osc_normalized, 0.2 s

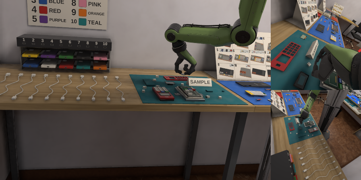R 327 -397 56, 19 -8 -98, -85 -51 -13, 4, tips 18 33 107, 19 59 108, 7 44 65, -10 43 57. Base. Camera 32 787 355, 39 -86 -31, -90 -43 7

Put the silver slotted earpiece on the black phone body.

[0.011, 0.091, -0.062, 0.007, 0.001, -0.166, 1.00, 0.000, 0.000, 0.000, 0.000, 0.000, 0.000, 0.000, 0.000, 0.000, 0.000, 0.000, 0.000, 0.000, 0.000, 0.000]
